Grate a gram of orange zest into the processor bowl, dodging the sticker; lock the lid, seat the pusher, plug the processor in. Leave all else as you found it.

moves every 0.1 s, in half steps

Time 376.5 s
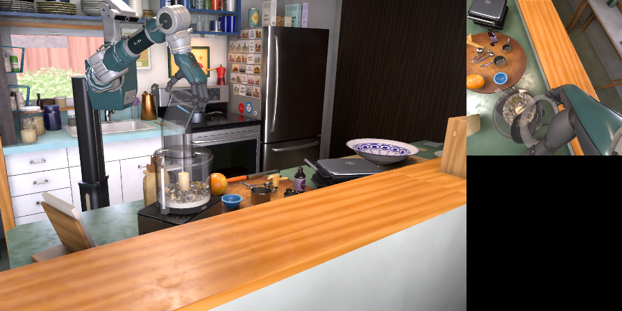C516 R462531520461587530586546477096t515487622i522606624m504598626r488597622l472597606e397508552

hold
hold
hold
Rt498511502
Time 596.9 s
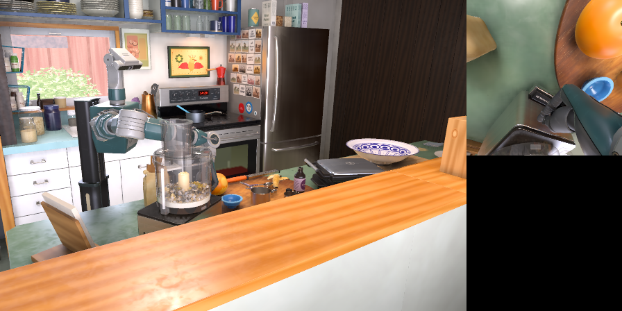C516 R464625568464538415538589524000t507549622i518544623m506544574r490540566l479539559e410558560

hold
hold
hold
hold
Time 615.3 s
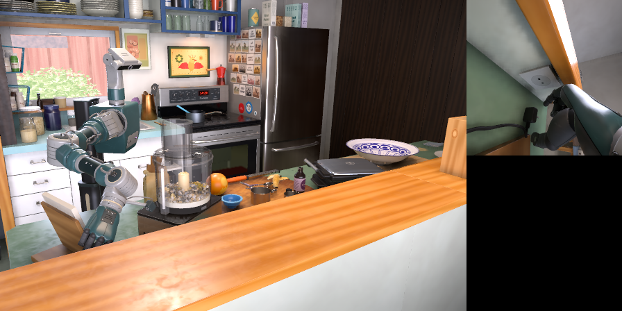C516 R406629458452585480528494404038t515510624i515583626m506544574r490540566l479539559e357576544

R489522491494478523500
R491524489494478523500
R487524487494478523500
R487524487496478521500
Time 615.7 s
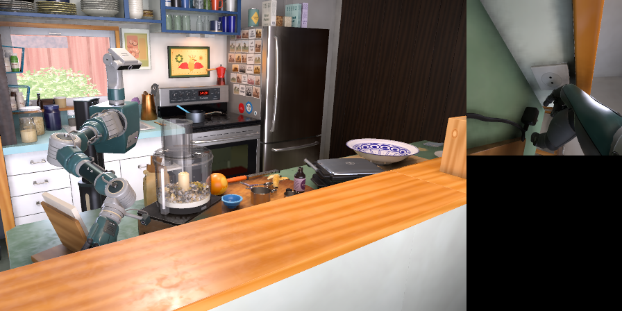C516 R404634454442575468545497411038t515510624i515583626m506544574r490540566l479539559e358576544

R487522487496478521500
R493512493497486512500
hold
R497498505500500500500
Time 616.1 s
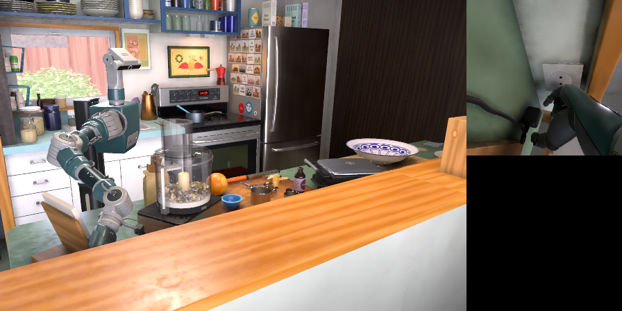C516 R403637451438568461554500416038t515510624i515583626m506544574r490540566l479539559e359576544

R497498505
hold
hold
hold
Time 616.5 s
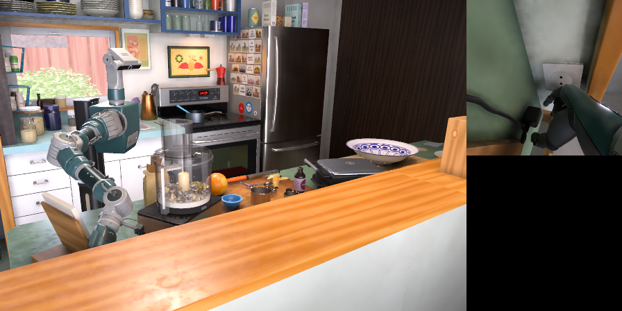C516 R402637452438568461554500416038t515510624i515583626m506544574r490540566l479539559e359576544

hold
hold
hold
hold
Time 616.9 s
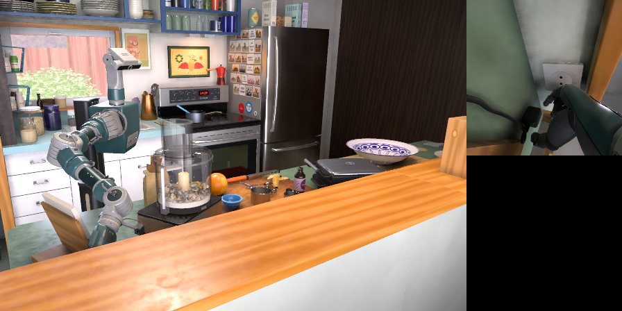C516 R402637452438568461554500416038t515510624i515583626m506544574r490540566l479539559e359576544

hold
hold
hold
hold
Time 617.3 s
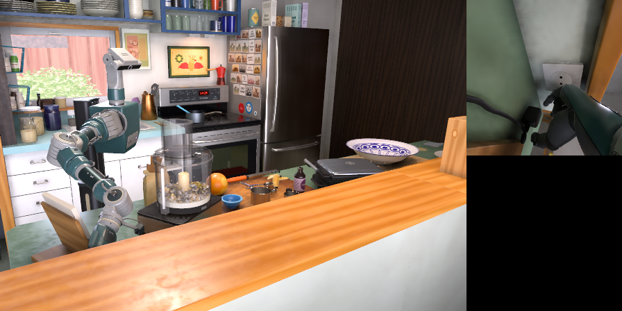C516 R402637452438568461554500416038t515510624i515583626m506544574r490540566l479539559e359576544

hold
hold
hold
hold
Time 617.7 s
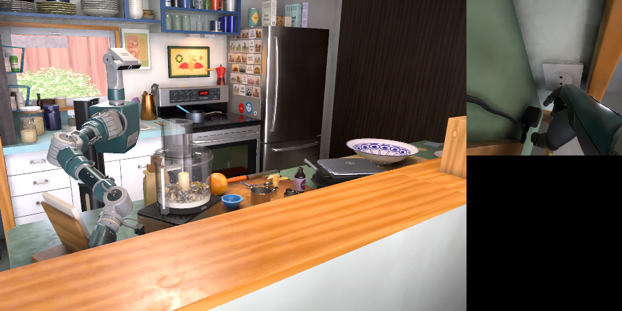C516 R402637452438568461554500416038t515510624i515583626m506544574r490540566l479539559e359576544

hold
hold
hold
hold
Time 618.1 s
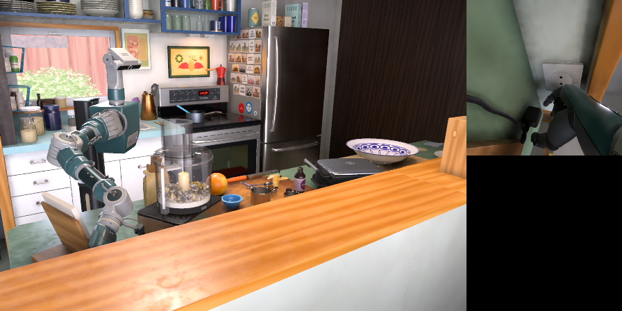C516 R402637452438568461554500416038t515510624i515583626m506544574r490540566l479539559e359576544

R499504502500502500500t500501500
R499510502500504500500t500502500i500498500
R500512500500504500500t500505500i500496500m500500499
R497512501500504500500t500501500i500499500m500499500
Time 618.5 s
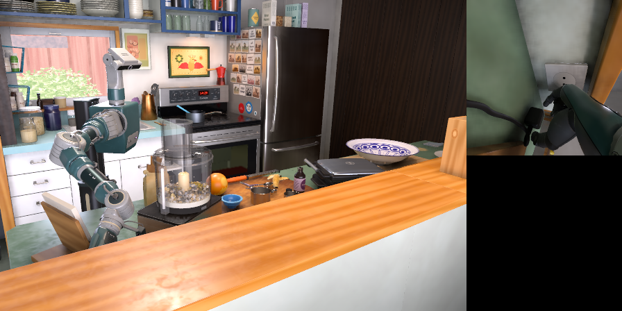C516 R403639451437568462552500414035t515512624i515581626m506544574r490540566l479539559e362576544

R499506502
R498500503
hold
Rt500502500i500497500m500501500
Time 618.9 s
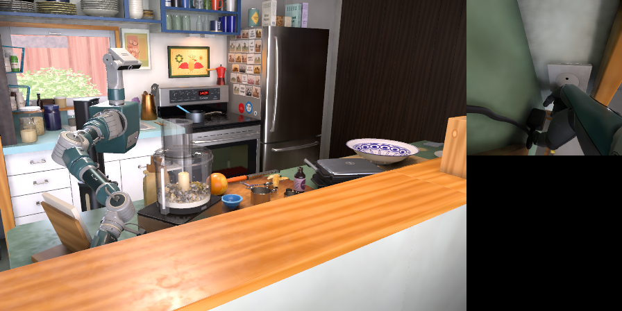C516 R403640451437568463551500414035t515512624i515581626m506543574r490540566l479539559e363576544

Rt500504500i500495500
Rt500504500i500495500
Rt500504500i500495500
Rt500504500i500495500
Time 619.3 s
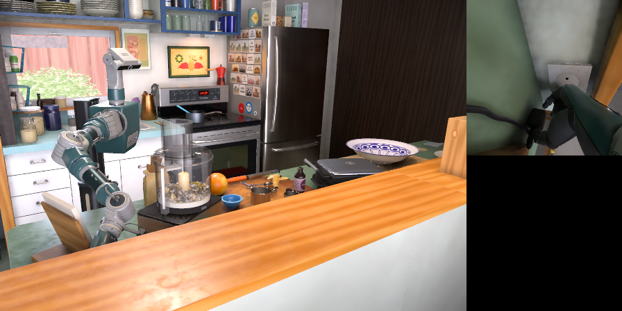C516 R403640451437568463551500414029t515516624i515576626m506544574r490540566l479539559e363576544

Rt500504500i500495500
Rt500499500i499495500
Rt500504499i500495499
Rt501509498i501491498m500500497r500500498l500500498
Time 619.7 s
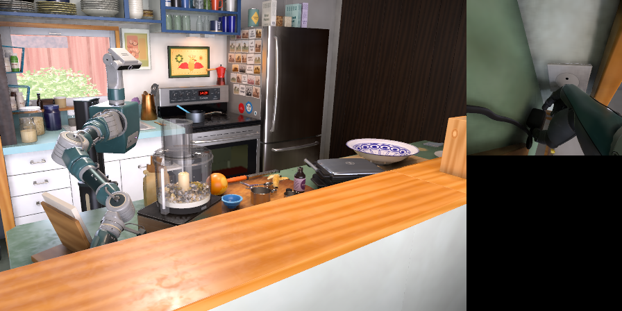C516 R403640451437568463551500414025t515518624i515572626m506544574r490540566l479539559e363576544

Rt501515498i502487497r500500497
Rt501513498m500500497l501500497
Ri501488497m500500497r500500497
Ri501487497m500500497r500500497l501501498
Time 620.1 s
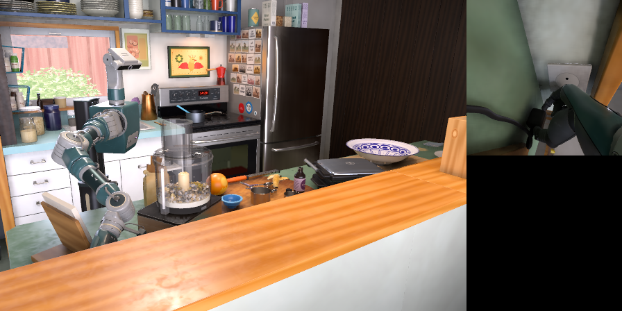C516 R403640451437568463551500414022t515521624i515571625m506544570r490540562l479539556e363576544

Rm500500497l500500498
Rm500500497r500500497l500500498
hold
Rm500500497r500501497l500501498
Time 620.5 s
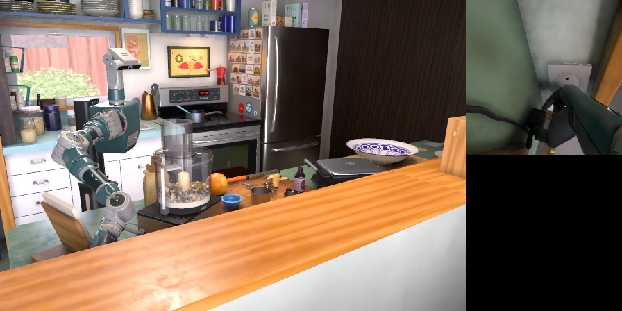C516 R403640451437568463551500414022t515520624i515570625m506544567r490540559l479540554e363576544

hold
Rm500500497l500501498
hold
Rm500501498r499501499l500501499
